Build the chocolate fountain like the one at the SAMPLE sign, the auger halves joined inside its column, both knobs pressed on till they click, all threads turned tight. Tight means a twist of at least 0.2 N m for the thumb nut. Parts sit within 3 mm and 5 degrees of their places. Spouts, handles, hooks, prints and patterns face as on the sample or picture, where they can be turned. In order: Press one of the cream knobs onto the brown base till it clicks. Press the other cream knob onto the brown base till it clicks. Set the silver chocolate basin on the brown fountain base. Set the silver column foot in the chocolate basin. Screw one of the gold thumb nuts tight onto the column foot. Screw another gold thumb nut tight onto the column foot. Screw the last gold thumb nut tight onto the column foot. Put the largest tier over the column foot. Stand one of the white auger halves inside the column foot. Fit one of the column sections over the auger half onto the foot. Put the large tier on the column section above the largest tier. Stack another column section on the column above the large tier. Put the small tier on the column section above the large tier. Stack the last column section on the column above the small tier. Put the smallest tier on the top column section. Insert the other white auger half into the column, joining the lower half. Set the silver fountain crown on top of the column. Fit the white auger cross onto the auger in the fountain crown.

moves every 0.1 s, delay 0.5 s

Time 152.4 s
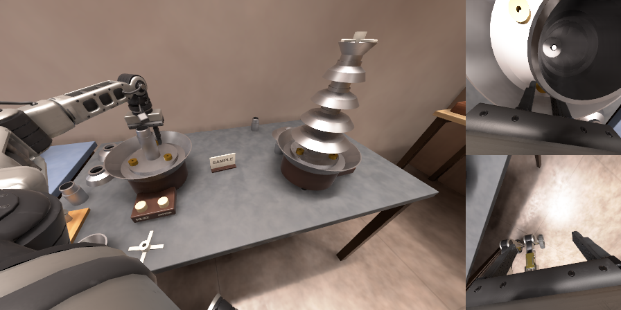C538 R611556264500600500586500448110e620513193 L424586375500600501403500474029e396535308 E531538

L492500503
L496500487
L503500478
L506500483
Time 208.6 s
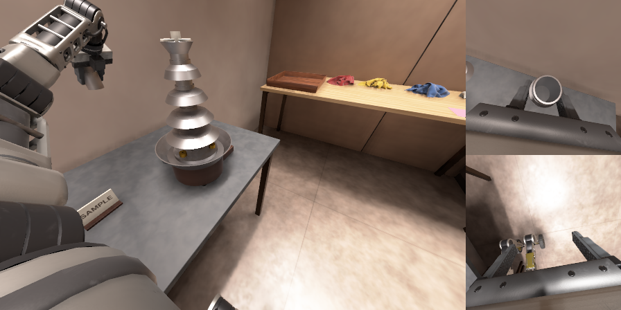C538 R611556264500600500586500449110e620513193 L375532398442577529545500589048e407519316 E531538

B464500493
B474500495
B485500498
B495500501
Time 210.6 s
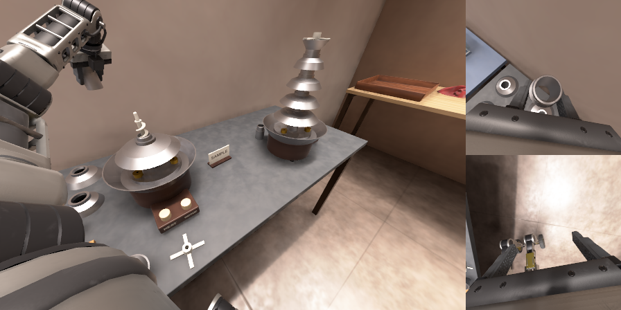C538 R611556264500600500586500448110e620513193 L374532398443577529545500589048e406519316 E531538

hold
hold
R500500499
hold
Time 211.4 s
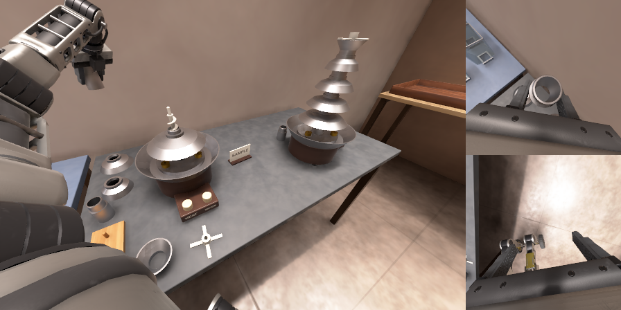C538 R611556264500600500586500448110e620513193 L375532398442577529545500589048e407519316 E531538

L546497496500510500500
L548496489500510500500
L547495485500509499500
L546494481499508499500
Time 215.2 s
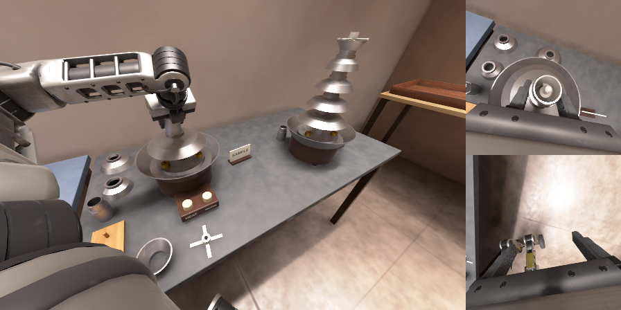C538 R611556264500600500586500448110e620513193 L451556363464576554583500556048e402520312 E531538

hold
hold
L500488500
L500476501500501500500e501490498
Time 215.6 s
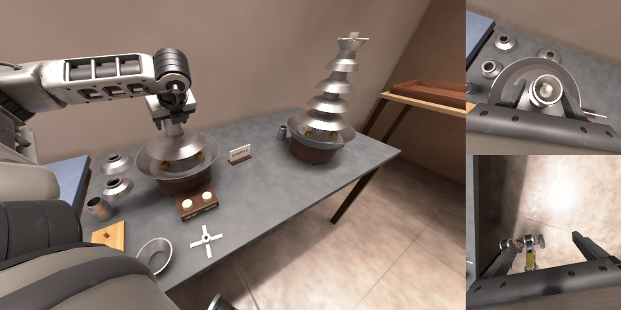C538 R611556264500600500586500448110e620513193 L451556363463576553582500557068e402520312 E531538

L500469502500504500500
L498469504500507500518
L495478510500511500500
L493489517500516500500
L490499522500518500500
L488506524500518500500
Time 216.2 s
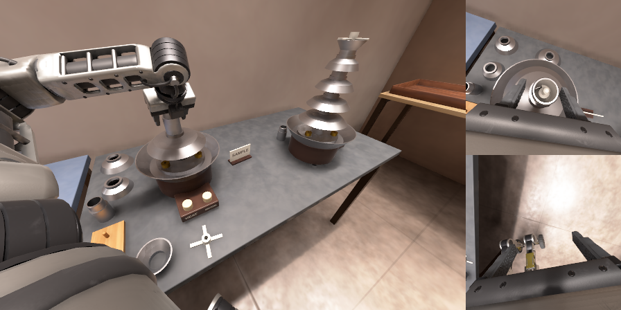C538 R611556264500600500586500448110e620513193 L451547364465576554584500554068e402517312 E531538

L487511527500517500500
L486514529500517500500
L485516530500518500500
L485518530501518500500
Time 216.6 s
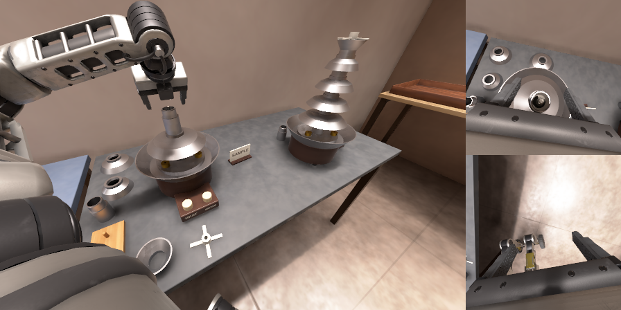C538 R611556264500600500586500449110e620513193 L449541369476577560593500538086e398521308 E531538

L484521530501518500500
L484522530500518500500
L484525530500518500500
L485528529500518500500
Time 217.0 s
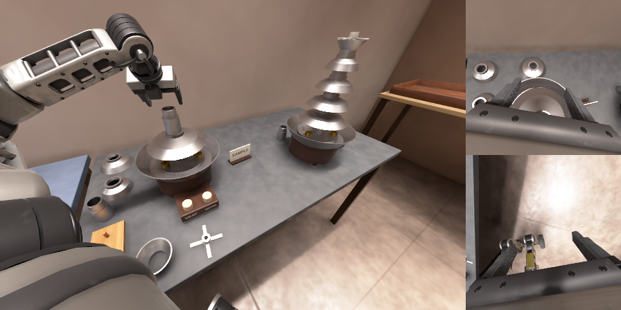C538 R611556264500600500586500449110e620513193 L443546381492577563599500512086e393530304 E531538

L485533527500518499500
L486537525500518499500
L488540523500517500500
L491543520500517500500
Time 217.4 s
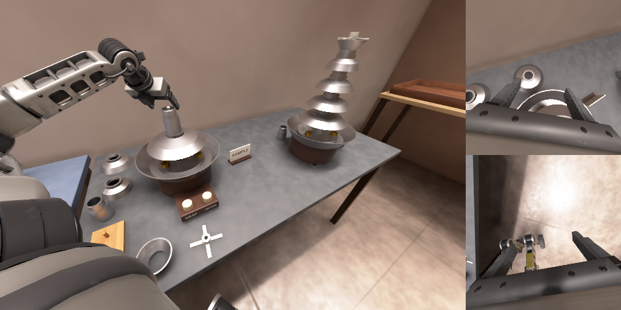C538 R611556264500600500586500448110e620513193 L435555395510577563599500484086e392533302 E531538

L494546517501516500500
L497546515501514500500
L500538512501511500500
L503528508501508500500
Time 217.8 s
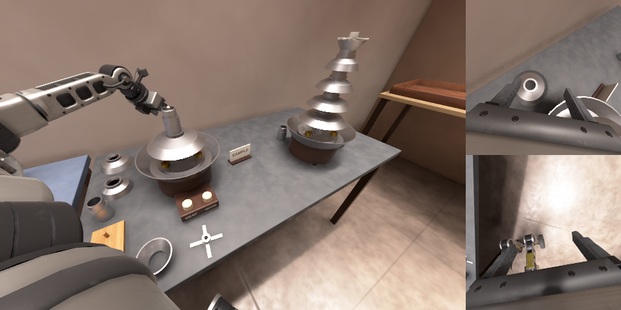C538 R611556264500600500586500449110e620513193 L429571406527577558591499458086e395531306 E531538

L503515503
L502504501500502500500
hold
hold
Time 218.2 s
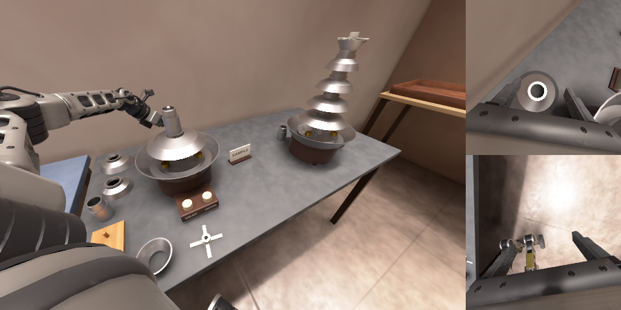C538 R611556264500600500586500449110e620513193 L426591414540577550579499439086e405532317 E531538

hold
hold
L499509499500499501500
L499517498
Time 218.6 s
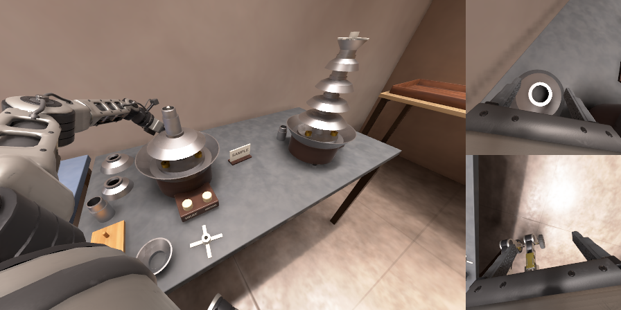C538 R611556264500600500586500448110e620513193 L427596415543576548576499435086e409534319 E531538

L500518499
L500515500
L500512500
L499510500
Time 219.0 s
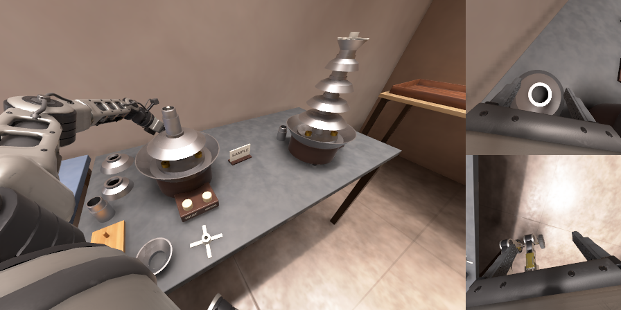C538 R611556264500600500586500449110e620513193 L427599415542577549576500435086e408534319 E531538

hold
L500502499
hold
L500500500500500500460
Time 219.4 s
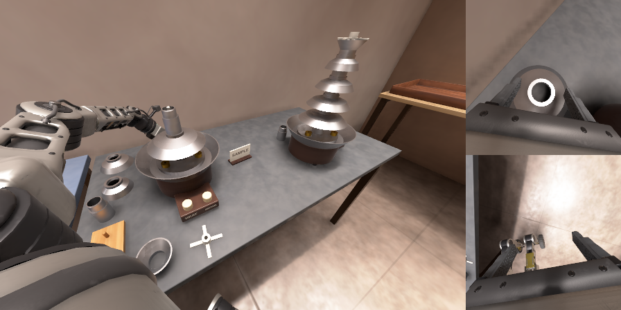C538 R611556264500600500586500449110e620513193 L427605415542577549576500435086e410537320 E531538

L500500500500500500460
L500500500500500500460
L500500500500500500490
L500500500500500500490
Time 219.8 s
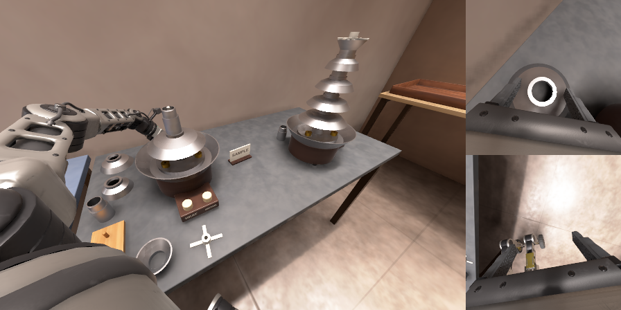C538 R611556264500600500586500449110e620513193 L427606415542577549576500435080e410538321 E531538

L500500500500500500490
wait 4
R500498500 L500498500
R500493500e500492500 L500493500e499493499
R500485500e500484500 L500485500e500485500
R500479500e500480500 L500477500e499480499
R500476500e500479501 L501474500e497478498
R500476500e500479500 L500475500e498478499
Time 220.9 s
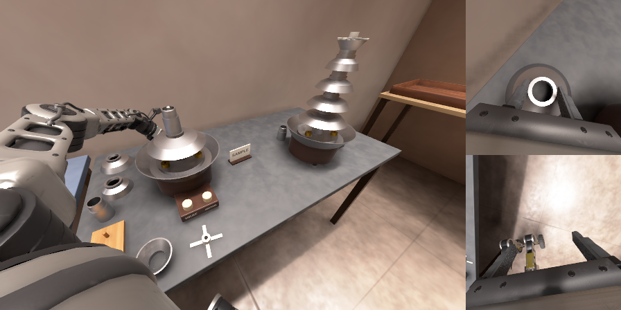C538 R611556264500600500586500448110e620513193 L427606415542577549576500435054e410538320 E531538

R500479500e500480500 L500478500e499479500
R500482500e500481500 L500481500e500480500
R500483500e500482500 L500482500e500481500
R500483500e500482500 L500482500e499482500
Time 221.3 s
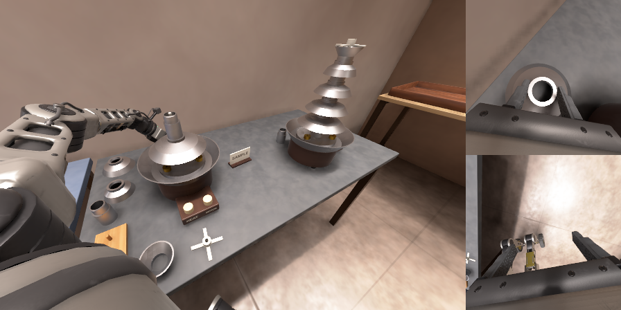C538 R611555264500600500586500448110e620512193 L427605415541577549576500435054e410536320 E531538

R500483500e500483500 L500483500e499483500
R500484500e500484500 L499484500e499484500
R500485499e501485500 L500484500e500485500
R500487499e501483499 L500486500e501484501
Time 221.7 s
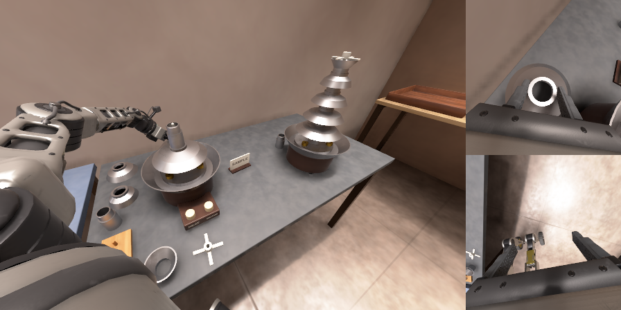C538 R611554264500600500586500448110e620512193 L427604415542577549576500435054e410536320 E531538

R500493500e501488499 L500492499e502489501
Re500495500
L500500500
hold
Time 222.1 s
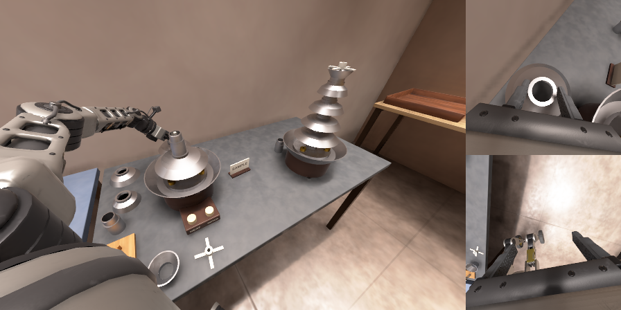C538 R611554264500600500586500448110e620512193 L427604415541577549576500435054e410536320 E531538

hold
L500497500
L501487502500499500500
L502474504500497500500
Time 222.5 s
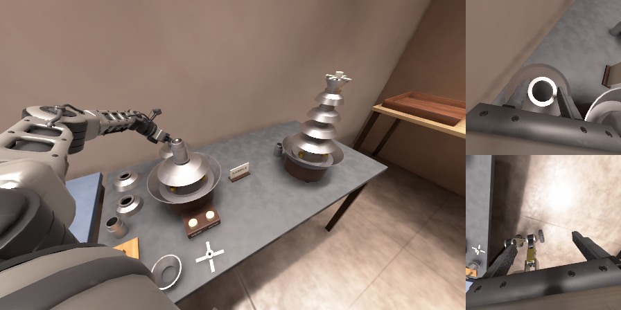C538 R611557264500600500586500448110e620513193 L427607414542577549576500435054e410539320 E531538

L503461506500495500500
L503454507500493500500
L505451507500492500500
L506451505501491500500
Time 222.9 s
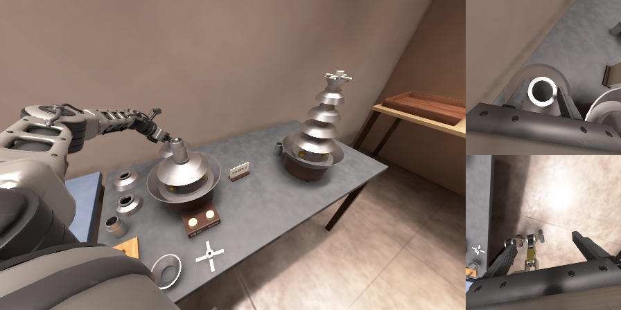C538 R611556264500600500586500449110e620513193 L427605415541577549576500435054e410538320 E531538

L508451501501488500500
L509452497500486499500
L512458491500485499500
L514465483500484500500
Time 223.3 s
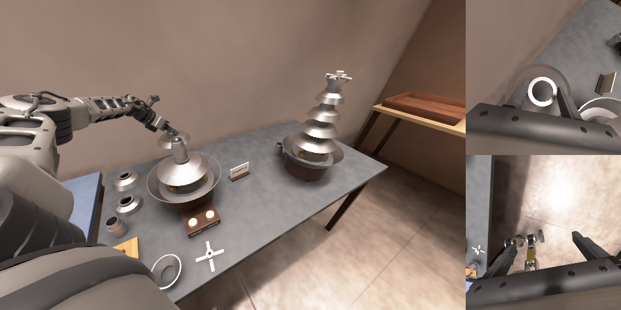C538 R611556264500600500586500448110e620513193 L428588417537577552582500442054e406530318 E531538

L516473475500483500500
L517479469500482499500
L517484463500483499500
L517488458500484500500
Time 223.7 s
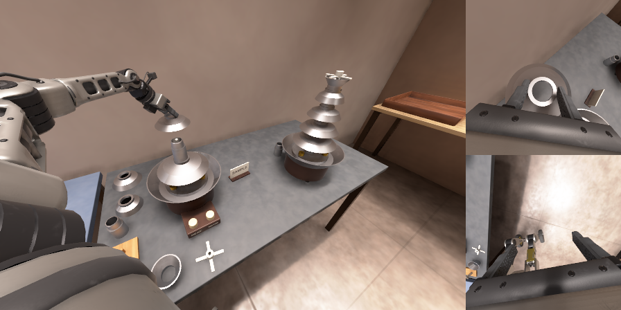C538 R611556264500600500586500449110e620513193 L432567417526577559591500458054e402524313 E531538

L517491455499485500500
L517492455499486500500
L515493454499486500500
L514494453499486500500
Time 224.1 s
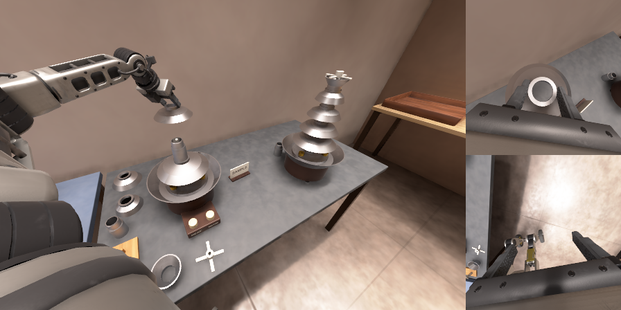C538 R611556264500600500586500448110e620513193 L439556405510576564599500484054e397526308 E531538

L513497453499486500500
L512502455499486500500
L509510466499488500500
L505515479499491500500
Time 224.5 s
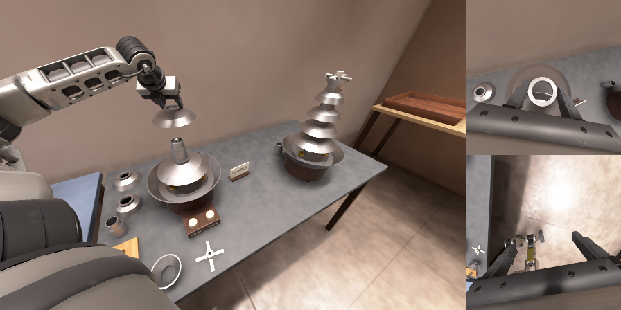C538 R611556264500600500586500448110e620513193 L446551385496576565600500506054e395528305 E531538

L502512490499495500500
hold
hold
hold
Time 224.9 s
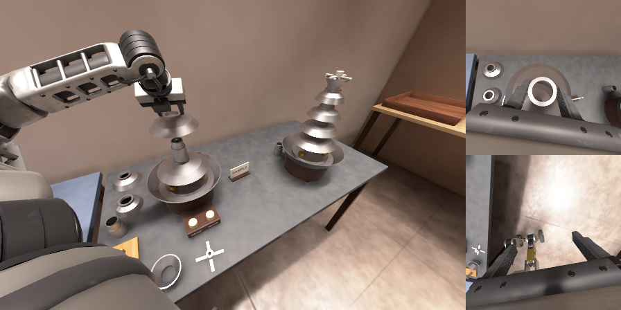C538 R611556264500600500586500448110e620513193 L452550366483576563596500527054e396526307 E531538

hold
hold
L501500500
hold
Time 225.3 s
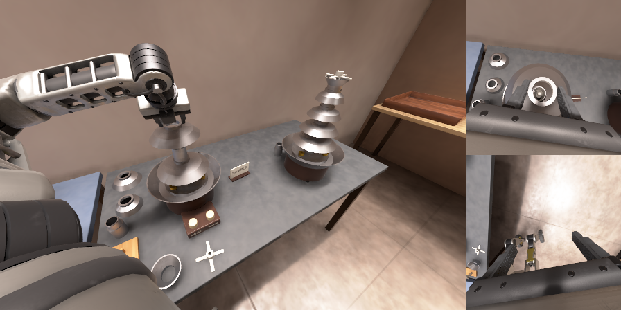C538 R611556264500600500586500449110e620513193 L452554362479576561594500533054e396526307 E531538

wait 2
L499509500
L498519500
L498524500
L500524500499500500500
L501518500
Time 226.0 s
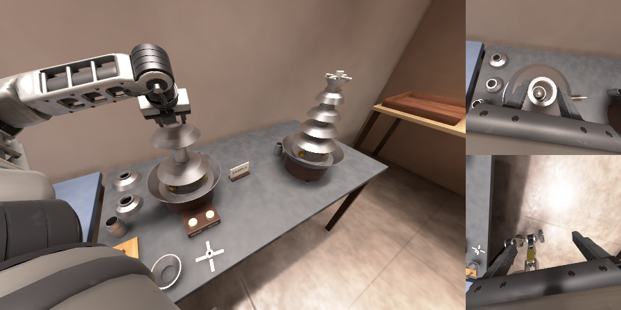C538 R611556264500600500586500448110e620513193 L453555362479576561594500533054e397526307 E531538

L500512500
L500509499
L500508499
L500507500
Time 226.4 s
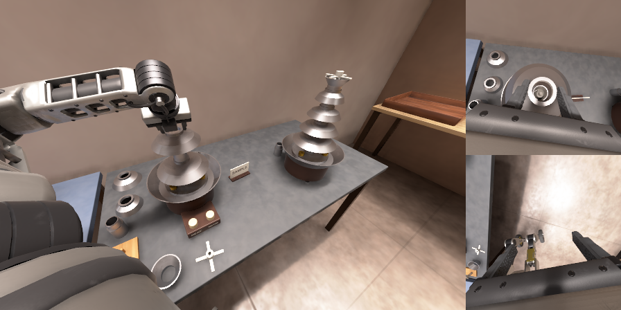C538 R611556264500600500586500448110e620513193 L452563362479577561594500533054e396529307 E531538

L500507500
L500508500
L500508500
hold
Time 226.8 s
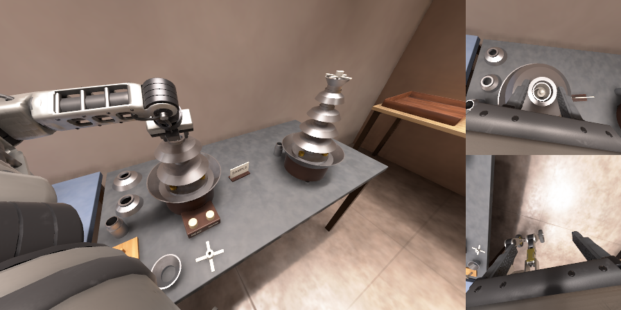C538 R611556264500600500586500448110e620513193 L452569362479577560594500533054e395530306 E531538

hold
L500501499500500500521
hold
hold
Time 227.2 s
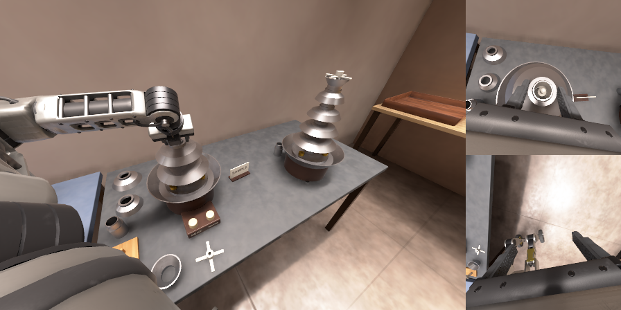C538 R611556264500600500586500448110e620513193 L452572362479577560594500533054e395530306 E531538

hold
hold
hold
L500489500
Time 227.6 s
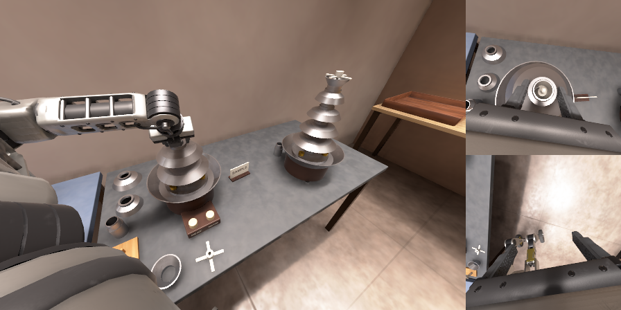C538 R611556264500600500586500449110e620513193 L452573362479577561594500533075e395530306 E531538

L500476501
L499469502500503500500
L497468506500506500505
L490478516500511500500
L483492526500515500500
L478506532500517500500
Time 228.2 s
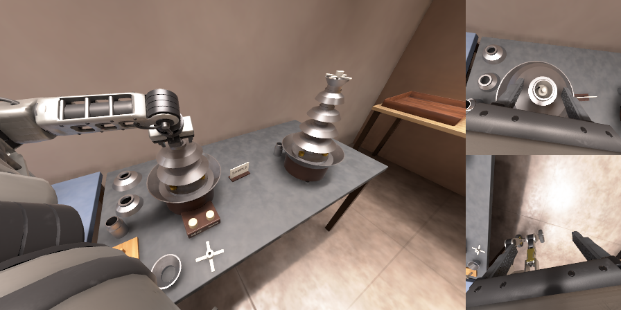C538 R611556264500600500586500448110e620513193 L452570362479577560594500533075e395530306 E531538

L475515536501517500500
L474518537501517500500
L474520537500517501500
L474520537500517501500
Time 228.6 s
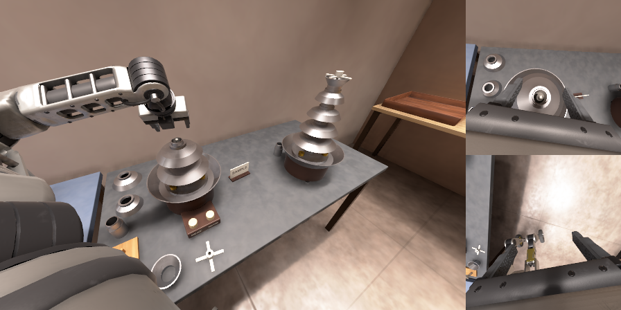C538 R611556264500600500586500449110e620513193 L449559367487577562598500521080e392533302 E531538

L475519537501517500500
L475517536501518500500
L475516536500518500500
L476514535500517500500
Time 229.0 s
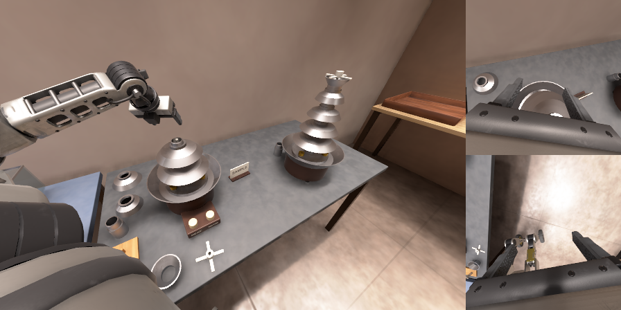C538 R611556264500600500586500449110e620513193 L438565383503577564600500495080e389538296 E531538

L477512533500517500500
L481509527500514500500
L486505521501510501500
L493502511501506501500
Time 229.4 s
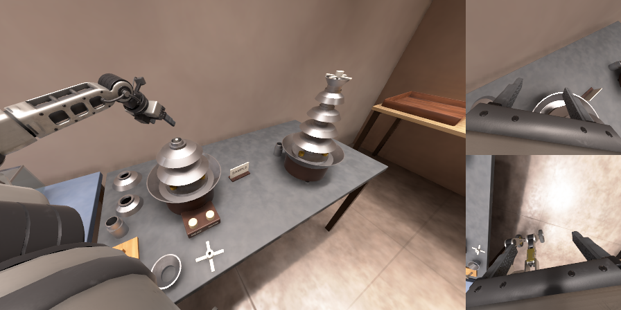C538 R611556264500600500586500449110e620513193 L427573399520577561595500469080e391535300 E531538

L499500503501502500500
L500500500
hold
B500500499
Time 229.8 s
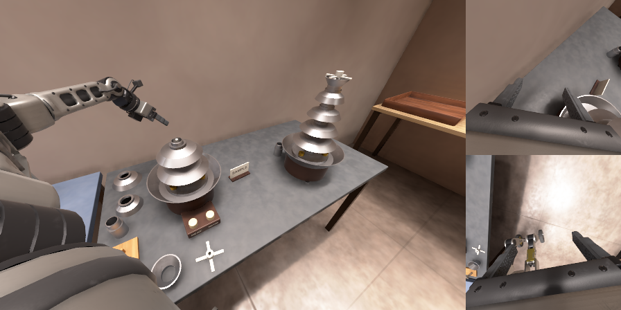C538 R611556264500600500586500448110e620513193 L417577412533577554586499448080e400530311 E531538

B500500491
B500500476
R501500499 L502500500 B501500459
L503499501 B501500446
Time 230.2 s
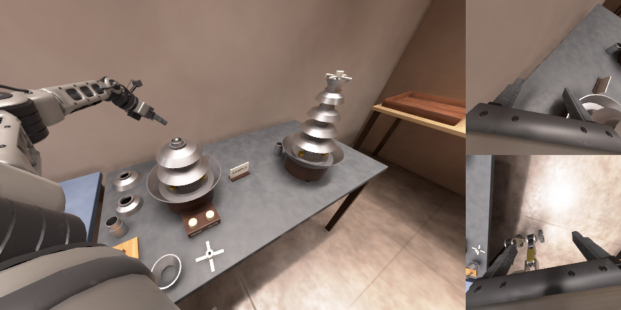C538 R611556264500600500586500448110e620513193 L416578414535577554584500445080e401530313 E531538

R501500499 B501500438
L501500500 B500500435
B500500436
B500500443
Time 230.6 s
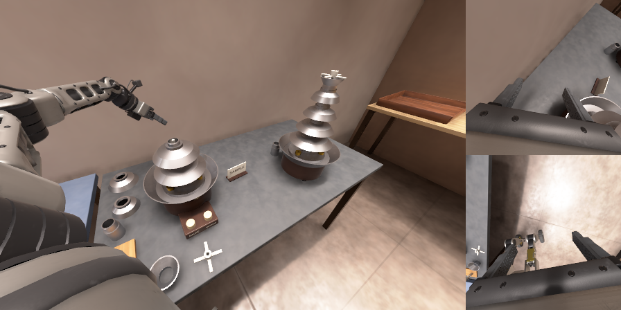C538 R611556264500600500586500448110e620513190 L416578414535577554584500445080e403530314 E531538

B501500454
L499500500 B501500469
R499500501 L498500500 B500500486
L497500499 B505500496
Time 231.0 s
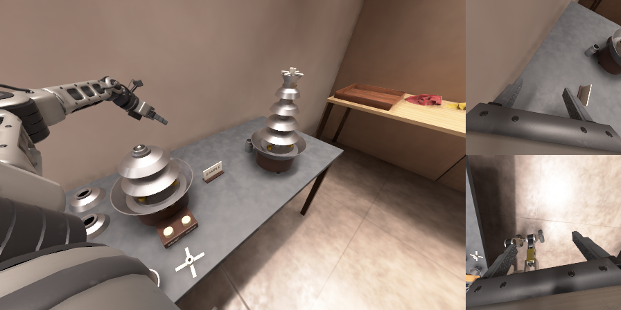C538 R611556263500600500586500448110e620513192 L417578414535577554584500445080e401529313 E531538

B516500495
R501501502 B530500489
B542499484
B551499480
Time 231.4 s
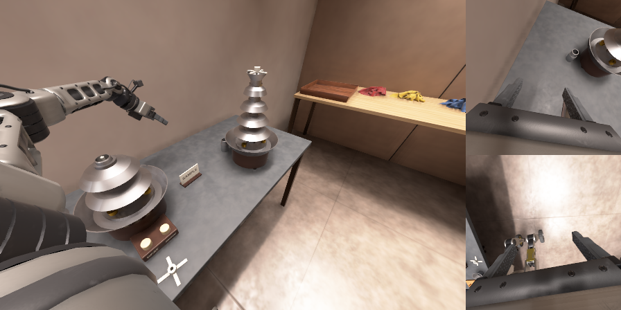C538 R611556263500600500586500449110e620513193 L416578414535577554584501445080e401529313 E531538

L501501501 B557499477
B560499476
L501500501 B560498476
R500500499 B557498477
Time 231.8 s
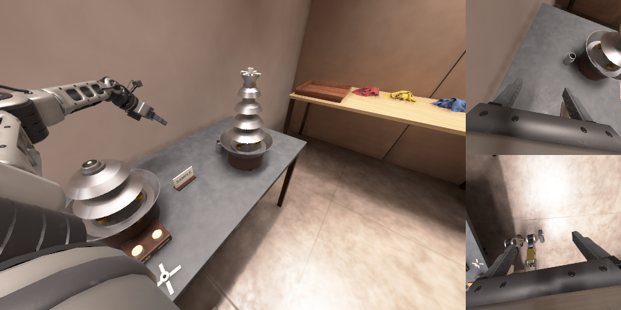C538 R611556264500600500586500448110e621513194 L416578414535577554584500445080e403530316 E531538

L500499499 B551499480
B542500484
R499499500 L498500499 B531500488
B518500492
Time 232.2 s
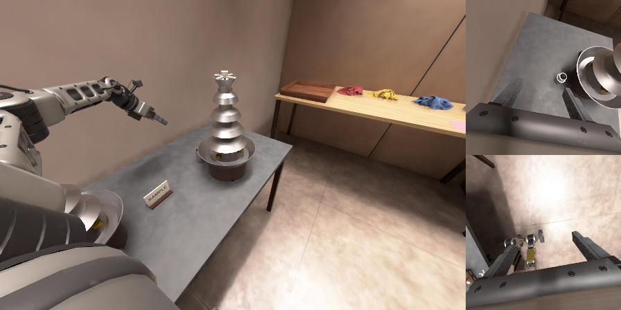C538 R611556264500600500586500449110e621513194 L416578414535577554584500445080e404530316 E531538

hold
hold
hold
L500500500
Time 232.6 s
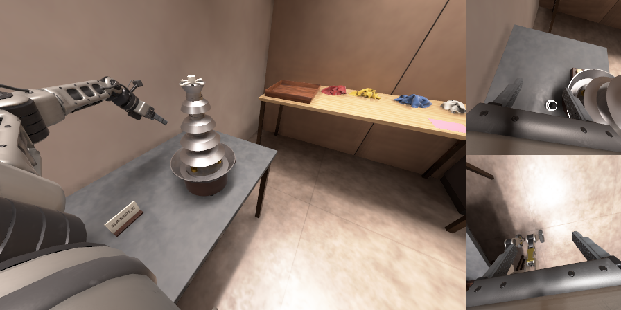C538 R611556263500600500586500449110e620513192 L416578414535577554584500445080e401529312 E531538

hold
hold
L499511493500503500500
L499523486500505500500
